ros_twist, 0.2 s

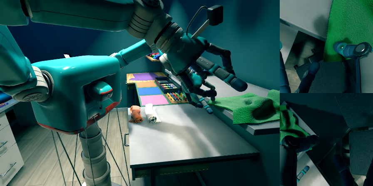R 603 -220 1210, 75 11 -65, -60 -28 -75, 33, tips 0 -23 124, 96 0 109, 0 24 123, -93 0 112. L 594 19 1071, 62 16 -77, 76 11 64, 34, tips 0 23 123, 93 0 111, 0 -24 124, -96 0 109. Base. Camera 563 -557 1298, -37 87 -33, 92 38 -3

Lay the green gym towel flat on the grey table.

right_twist: {linear: {x: 0.000, y: 0.000, z: 0.000}, angular: {x: 0.00, y: 0.00, z: 0.00}}
right_gripper: {position: 0.033}
right_thumb: {thumb_x: 0.000, thumb_y: 0.000, thumb_z: 0.000}
right_index: {index_x: 0.000, index_y: 0.000, index_z: 0.000}
right_middle: {middle_x: 0.000, middle_y: 0.000, middle_z: 0.000}
right_ring: {ring_x: 0.000, ring_y: 0.000, ring_z: 0.000}
left_twist: {linear: {x: 0.037, y: 0.009, z: -0.005}, angular: {x: 0.00, y: 0.00, z: 0.00}}
left_gripper: {position: 0.034}
left_thumb: {thumb_x: 0.000, thumb_y: 0.000, thumb_z: 0.000}
left_index: {index_x: 0.000, index_y: 0.000, index_z: 0.000}
left_middle: {middle_x: 0.000, middle_y: 0.000, middle_z: 0.000}
left_ring: {ring_x: 0.000, ring_y: 0.000, ring_z: 0.000}
cmd_vel: {linear: {x: 0.000, y: 0.000}, angular: {z: 0.00}}
